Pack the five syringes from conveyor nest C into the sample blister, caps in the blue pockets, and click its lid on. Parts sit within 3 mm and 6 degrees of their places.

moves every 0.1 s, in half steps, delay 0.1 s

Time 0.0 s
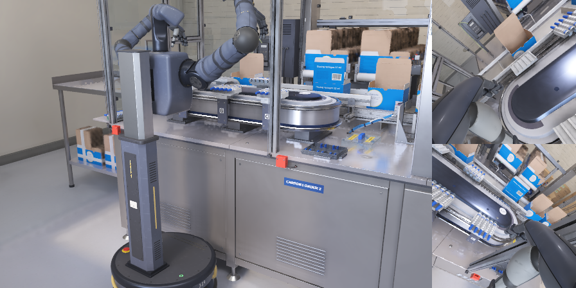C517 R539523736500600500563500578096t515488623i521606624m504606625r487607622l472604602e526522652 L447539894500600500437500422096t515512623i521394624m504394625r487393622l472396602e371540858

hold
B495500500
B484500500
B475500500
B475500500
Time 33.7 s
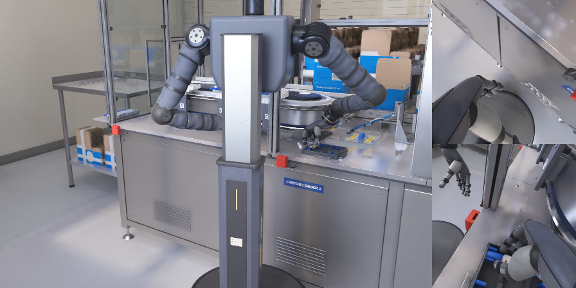C517 R608648731482594471422505563008t515531624i515563625m507544569r490541562l478540556e651576659 L533666713561572468537438431096t515512623i521394624m504394625r487393622l472396602e444594674

R500442500t500509498i501491498m500500501r499500500l501500500
R500414500t501511497i502489497m500500497r500500497l501500497
R502394499498500499500t500499500i500501500m500500501r500500501l500500501
R507384498t500494502i499506502l500500502e534450497
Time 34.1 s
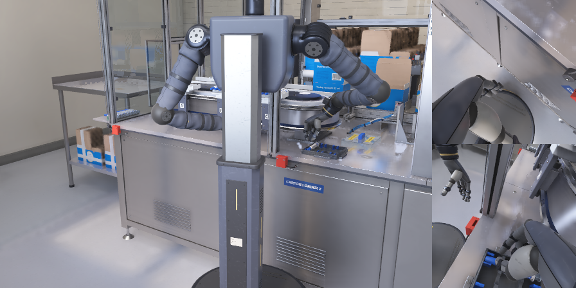C517 R608637731482594471422505563000t515538623i516555624m506544572r490540563l479539557e655572658 L533666713561572468537438431096t515512623i521394624m504394625r487393622l472396602e444594674

R511382499497498497500t499493502m500500502r500500502l500500502e533448501
R510382501m500500501r500500501l500500501e525454509
R506382510495498497500e517460521
R495386526493496494500e508466546
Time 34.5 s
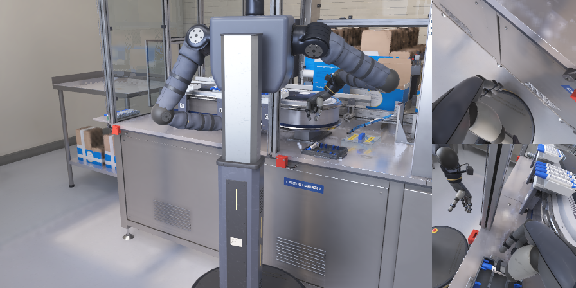C517 R610611730484594470422507562004t515533624i516561625m506544574r490540565l479539559e662561657 L533666713561572468537438431096t515512623i521394624m504394625r487393622l472396602e444594674

R485392541494496492500
R465406559492496492500
R450424571492496492500
R431444579493496494500
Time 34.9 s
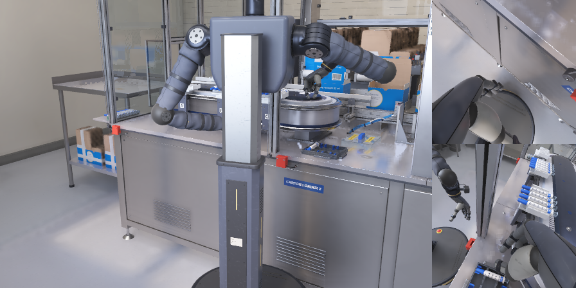C517 R606586741491593464421515559005t515532624i516561626m506544574r490540566l479539560e659554678 L533666713561572468537438430096t515512623i521394624m504394625r487393622l472396602e444594674

R420462582495498495500
R412478580497498495500
R409488577497498495500
R405496574
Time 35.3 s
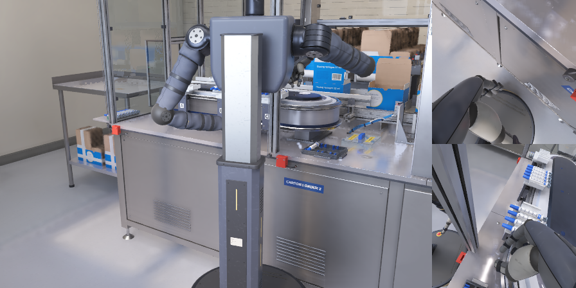C517 R588578758496592460420521557005t515532624i516561626m506544574r490540566l479539560e644551701 L533666713561572468537438431096t515512623i521394624m504394625r487393622l472396602e444594674

R404502571501500498500e420480576
R405508568
R411514563502500499500
R427524549
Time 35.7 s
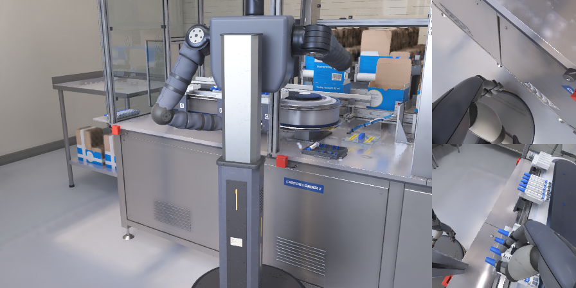C517 R570578772497591459420523556005t515532624i516561626m506544574r490540566l479539560e630547713 L533666713561572468537438431096t515512623i521394624m504394625r487393622l472396602e444594674

R447528533
R473522517
hold
hold
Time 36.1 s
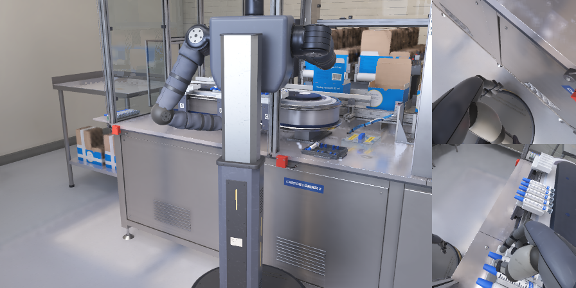C517 R558583780498591459420523556005t515532624i516561626m506544574r490540566l479539560e618547720 L533666713561572468537438431096t515512623i521394624m504394625r487393622l472396602e444594674

hold
R500518500
R498534501
R498538499
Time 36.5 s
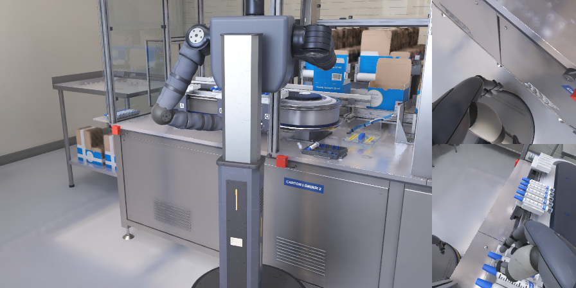C517 R558585780498592460421523556005t515532624i516561626m506544574r490540566l479539560e618548719 L533666713561572468537438430096t515512623i521394624m504394625r487393622l472396602e444594674

R500532500
R502520501
hold
hold
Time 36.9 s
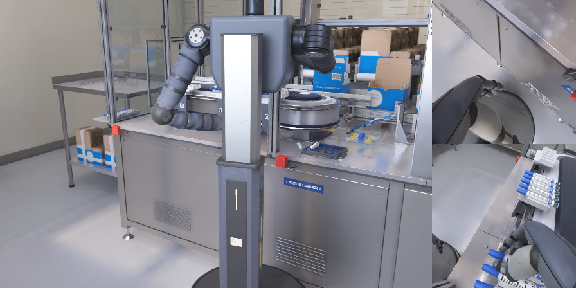C517 R558592780498592460421523556005t515532624i516561626m506544574r490540566l479539560e617551719 L533666713561572468537438431096t515512623i521394624m504394625r487393622l472396602e444594674

hold
R501500498t500505500i500495500
hold
Ri501494500
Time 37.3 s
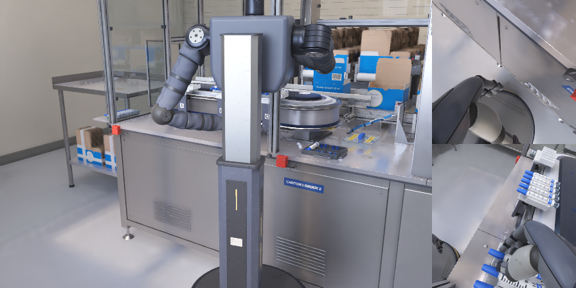C517 R558592780498592460421523556004t515533624i516560626m506544574r490540566l479539560e617551718 L533666713561572468537438431096t515512623i521394624m504394625r487393622l472396602e444594674

Rt501503499i501496499
Rt501507498i501492497m500500498r500500498l500500499
Rt502512496i502489495m500500497r500500497l501500497
Rm500500497
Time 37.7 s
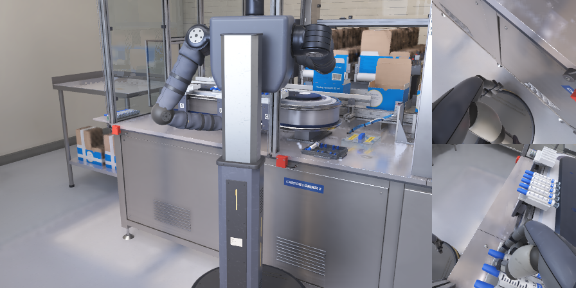C517 R558592780498592460421523556001t515534625i516558626m506544574r490540565l479539559e617551718 L533666713561572468537438431096t515512623i521394624m504394625r487393622l472396602e444594674

Rt501513496i502489497m500500497r500500497l501501497
Rm500500497r500500497l501501497
Ri501489496m500500497
Rm500500497r500500497l500500498
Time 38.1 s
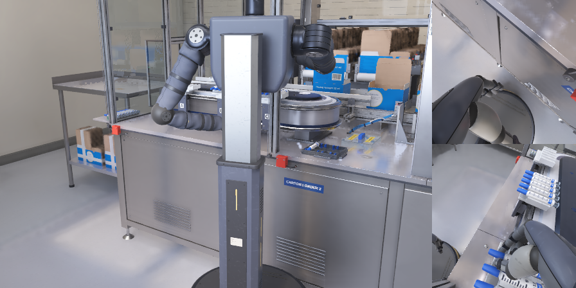C517 R558592780498592460421523556000t515535624i516557626m506544570r490540562l479540556e617551718 L533666713561572468537438431096t515512623i521394624m504394625r487393622l472396602e444594674

hold
Ri502489496m500500497r500501497l500500498
hold
R500486500
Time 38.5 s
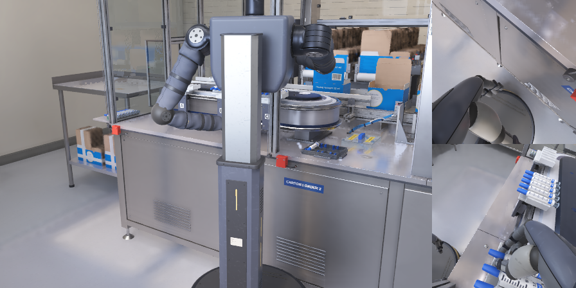C517 R558592780498592460421523556001t515535624i516557625m506544567r490540559l479540553e617551718 L533666713561572468537438431096t515512623i521394624m504394625r487393622l472396602e444594674

R502464501m500500497r499501499l500501499
R516444494500502500500
R545436481500506500500e551474487
R573446466500514500500t503513496m500501499r500501499l500501499
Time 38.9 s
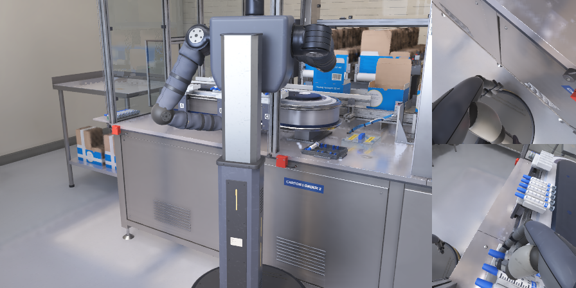C517 R560583779497592460421523557001t514535624i516557625m507544563r490541557l478541552e623547718 L533666713561572468537438431096t515512623i521394624m504394625r487393622l472396602e444594674

R599468454498522499500
R610490445498528501500
R611502441498536501500
R608510438498544499500
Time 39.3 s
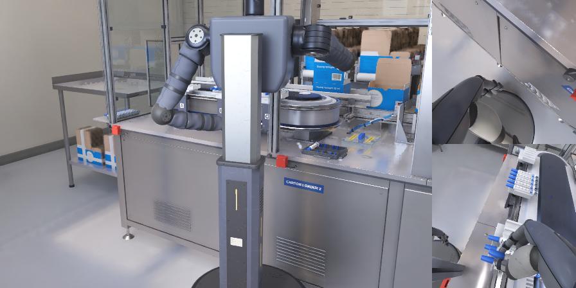C517 R578577770491592461431523568001t515535624i516557625m507545563r490542556l478542551e638548707 L533666713561572468537438431096t515512623i521394624m504394625r487393622l472396602e444594674

R606514437496552499500e588508389
R599520440496558501500e577502384
R592526444498562501500
R582532448498562499500
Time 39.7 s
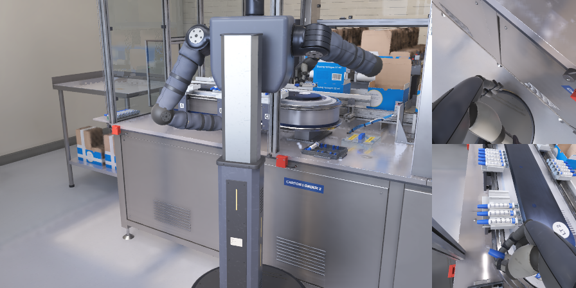C517 R603581755474591467467524591001t515535624i516557625m507545563r490542556l478542551e661551677 L533666713561572468537438431096t515512623i521394624m504394625r487393622l472396602e444594674

R573536453496562499500
R561540457496562501500
R554544461498562501500
R547548465498562499500
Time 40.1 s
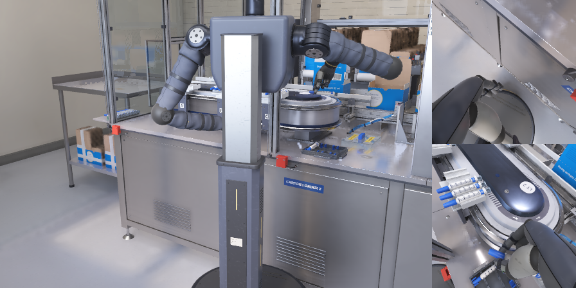C517 R618589746461590481512526596001t515535624i516557625m507545563r490542556l478542551e667550656 L533666713561572468537438431096t515512623i521394624m504394625r487393622l472396602e444594674

R541550470498564499500
R534550474498564501500
R525550476499562502500
R518552480499562502500
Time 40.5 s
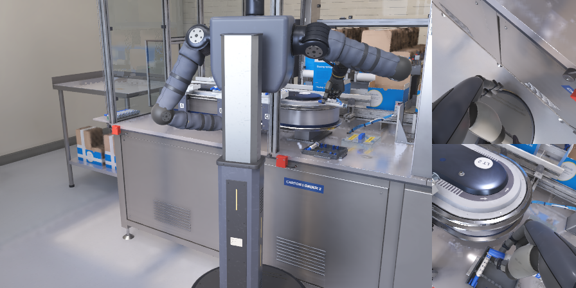C517 R626599740456590497550527582001t515535624i516557625m507545563r490542556l478542551e667550647 L533666713561572468537438430096t515512623i521394624m504394625r487393622l472396602e444594674

R512552485498564501500
R507552489498564501500
R504552493500564500500
R499552496500564500500e478548521
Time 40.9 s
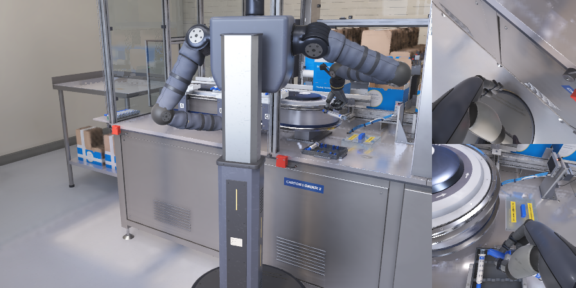C517 R629610738458589517582528550001t515535624i516557625m507545563r490542556l478542551e665556644 L533666713561572468537438430096t515512623i521394624m504394625r487393622l472396602e444594674

R494550498499564502500
R489552503499564502500
R486554507499562502500
R480554511500562500500
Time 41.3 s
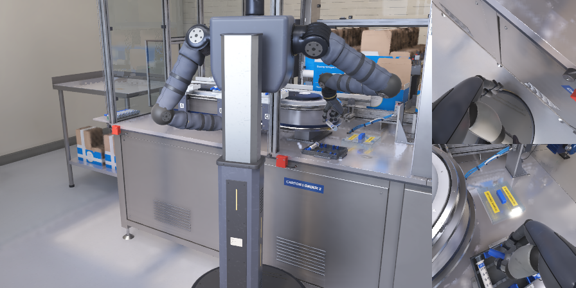C517 R629621738470589535595530506001t515535624i516557625m507545563r490542556l478542551e659568650 L533666713561572468537438430096t515512623i521394624m504394625r487393622l472396602e444594674

R474556518500564500500e438566552
R469554523502560501500e433560555
R468550527502554501500e432552552
R476536520500538500500
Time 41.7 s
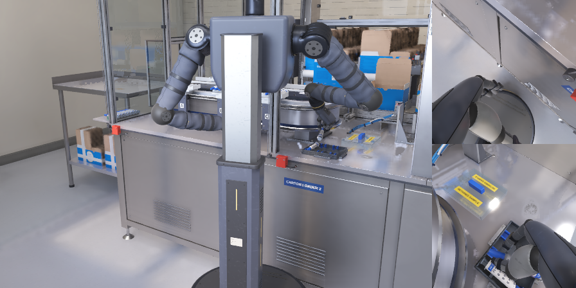C517 R623635743491588546586531459001t515535624i516557625m507545563r490542556l478542551e642585663 L533666713561572468537438431096t515512623i521394624m504394625r487393622l472396602e444594674

R487516509500516500500
R498502501500504500500
hold
hold
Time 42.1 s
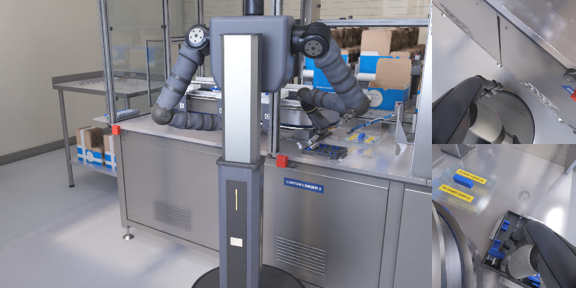C517 R621638745497588547580531448001t515535624i516557625m507545563r490542556l478542551e638587665 L533666713561572468537438431096t515512623i521394624m504394625r487393622l472396602e444594674

hold
hold
R513510491500504500500i501490497r500501500
R524520482500508500500e499508475
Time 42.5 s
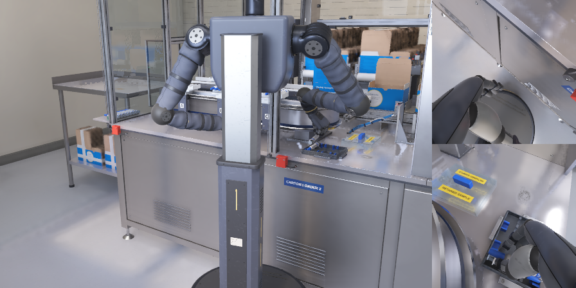C517 R621638745497588547580531448001t515535624i516557625m507545563r490542556l478542551e639587665 L533666713561572468537438431096t515512623i521394624m504394625r487393622l472396602e444594674

R522530481500508500500e487518472
R513536489e478522475
R505538495500502500500e472524480
R501534498e471522486
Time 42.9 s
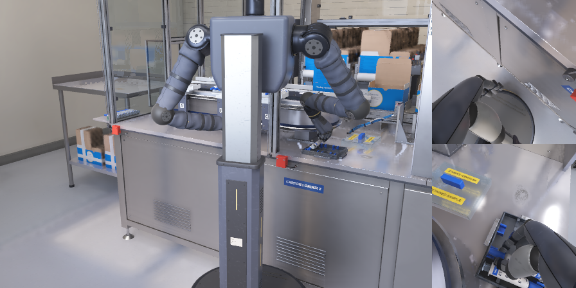C517 R626645741499588547577531444001t515536624i516558626m507545563r490543556l478542551e634591659 L533666713561572468537438430096t515512623i521394624m504394625r487393622l472396602e444594674

R500520500e482514491
R500506500
hold
hold
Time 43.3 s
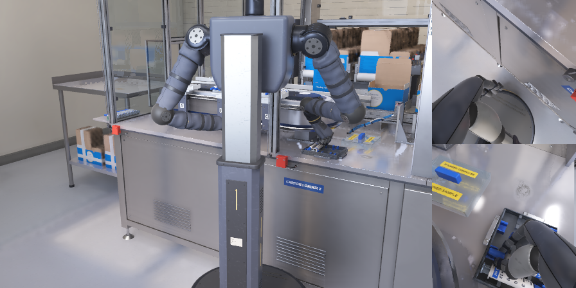C517 R626649741499588547577531444001t515536624i516558626m507545563r490543556l478542551e632593658 L533666713561572468537438431096t515512623i521394624m504394625r487393622l472396602e444594674

Rt502509497i502491497
Rt500503499i500497499
Rt500499500i500501500
Rt500498500i499502500
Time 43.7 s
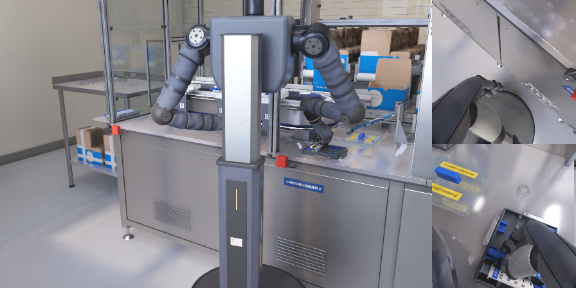C517 R626649741499588547577531444002t515535624i516559626m507545563r490543556l478542551e632593658 L533666713561572468537438431096t515512623i521394624m504394625r487393622l472396602e444594674

Rt500497500i499503500
Rt500496500i499504500
hold
Rt500499500m500499504r500499502l500499503
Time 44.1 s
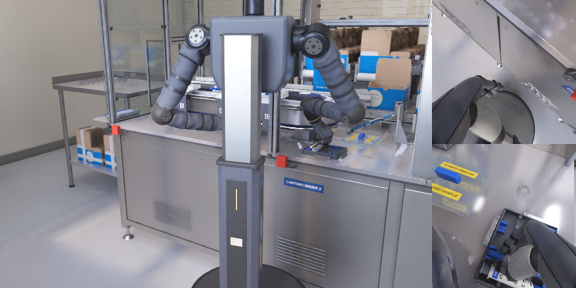C517 R626649741499588547577531444008t515531624i515563626m507545563r490543556l478542551e632593658 L533666713561572468537438431096t515512623i521394624m504394625r487393622l472396602e444594674

Rr500498506
Ri500500499m500499508r500499505l501498506
Rm500500505r500499503
Rr500500502l500500503
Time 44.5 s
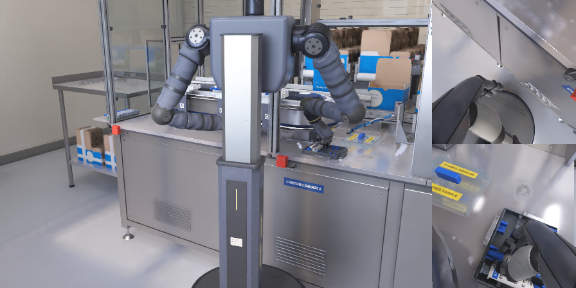C517 R626649741499588547577531444007t515531624i515563625m507544570r490541561l479540556e632593658 L533666713561572468537438431096t515512623i521394624m504394625r487393622l472396602e444594674

Rm500500502r500500502l500500502
Rm500500502r500500502l500500502
Rr500500502
R500496500t500502500i500498500m499500503r500499503l501499501
R502470499500494500500t500504499i500497499m499500502r500499502
R505440495500484500500t500501500i500498500
